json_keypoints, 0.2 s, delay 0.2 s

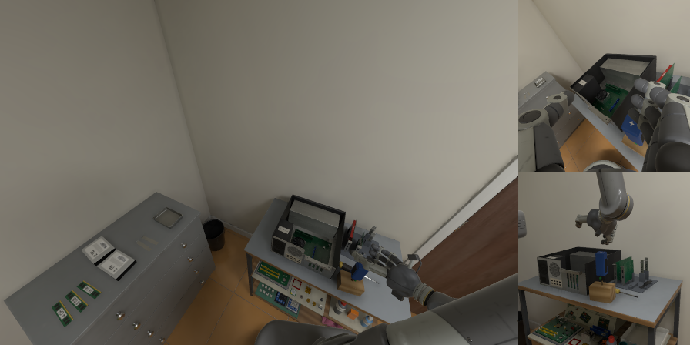R 430 -228 1124, 79 49 -35, 33 -84 -43, 102, tips 0 -65 176, 30 60 178, 0 60 178, -30 60 178. Base. Camera 26 166 1818, 79 9 -61, 11 -99 0
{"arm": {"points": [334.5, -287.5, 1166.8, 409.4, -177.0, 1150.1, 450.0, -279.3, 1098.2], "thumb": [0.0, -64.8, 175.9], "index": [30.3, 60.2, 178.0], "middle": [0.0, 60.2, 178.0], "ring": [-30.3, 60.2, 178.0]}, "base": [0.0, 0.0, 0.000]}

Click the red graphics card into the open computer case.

{"arm": {"points": [347.2, -249.8, 1177.0, 402.5, -130.2, 1152.1, 439.0, -221.5, 1083.4], "thumb": [0.0, -63.1, 175.4]}}
